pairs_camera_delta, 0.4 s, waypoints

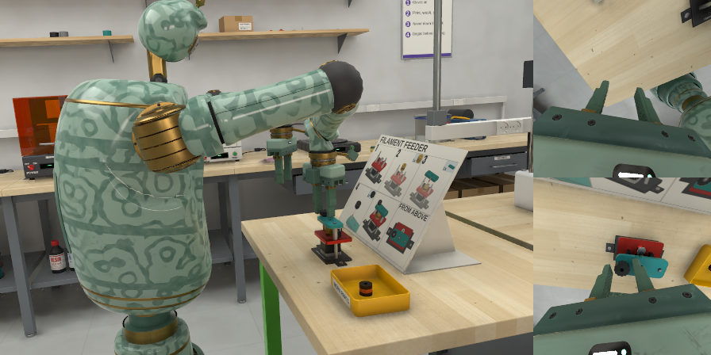R 148 84 1137, 6 98 19, 55 13 -82, 36. L 52 1 1338, 6 98 19, -46 20 -87, 46. Base. Camera 1262, -6 -98 -19

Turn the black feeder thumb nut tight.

R: position x=+0 y=+1 z=+0 grip=-36 | L: position x=+0 y=+0 z=+0
